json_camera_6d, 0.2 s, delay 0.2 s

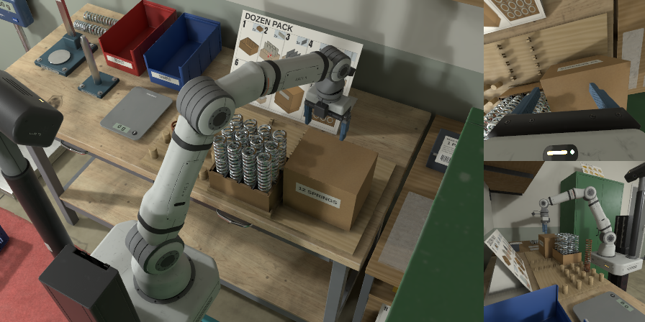R 228 -92 1454, 4 64 77, 80 43 -41, 98. Base. Camera 1300, -5 -64 -77
{"arm": {"position": [0.228, -0.092, 1.454], "rotation": [0.595, -0.633, 0.496, 0.803, 0.434, -0.410], "gripper": 0.098}, "base": [0.000, 0.000, 0.000]}

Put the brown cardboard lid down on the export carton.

{"arm": {"position": [0.290, -0.090, 1.464], "rotation": [0.491, -0.683, 0.541, 0.870, 0.350, -0.349], "gripper": 0.098}, "base": [0.000, 0.000, 0.000]}
